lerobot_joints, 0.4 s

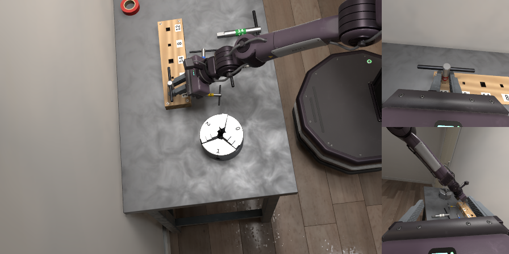R joints 51 68 -113 103 26 33 -149, 400 -123 249, 36 92 -15, 89 -29 35, 110. L joints 36 -11 -5 21 11 -4 1, 716 106 72, 80 -1 -60, -1 -100 0, 18. Torso joints 930. Camera 587 680 1284, 7 -35 -94, -99 10 -11
{"right_j1.pos": 51.4, "right_j2.pos": 67.8, "right_j3.pos": -113.3, "right_j4.pos": 103.3, "right_j5.pos": 26.4, "right_j6.pos": 33.5, "right_j7.pos": -149.0, "right_grip.pos": 100, "left_j1.pos": 36.0, "left_j2.pos": -10.8, "left_j3.pos": -5.1, "left_j4.pos": 21.3, "left_j5.pos": 11.4, "left_j6.pos": -4.4, "left_j7.pos": 0.6, "left_grip.pos": 16, "t1.pos": 930.4}

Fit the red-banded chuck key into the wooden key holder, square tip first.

{"right_j1.pos": 51.4, "right_j2.pos": 67.9, "right_j3.pos": -113.3, "right_j4.pos": 103.5, "right_j5.pos": 26.4, "right_j6.pos": 33.4, "right_j7.pos": -149.2, "right_grip.pos": 100, "left_j1.pos": 35.6, "left_j2.pos": -10.8, "left_j3.pos": -5.1, "left_j4.pos": 21.7, "left_j5.pos": 11.4, "left_j6.pos": -4.6, "left_j7.pos": 0.6, "left_grip.pos": 45, "t1.pos": 930.2}
